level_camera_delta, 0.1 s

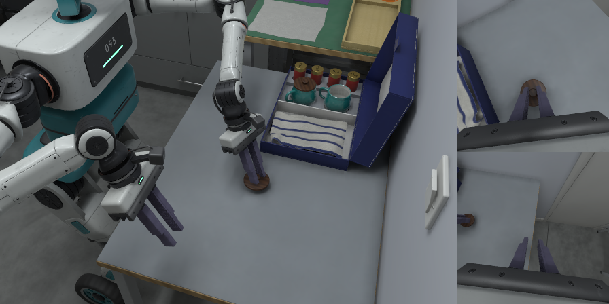R -120 725 476, 40 91 -13, -31 1 -95, 26. L 69 908 780, 29 93 -24, -64 0 -77, 20. Base. Camera 945, -1 72 69, 100 1 0

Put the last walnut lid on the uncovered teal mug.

R500500500 L502461502500500501480 B500500500
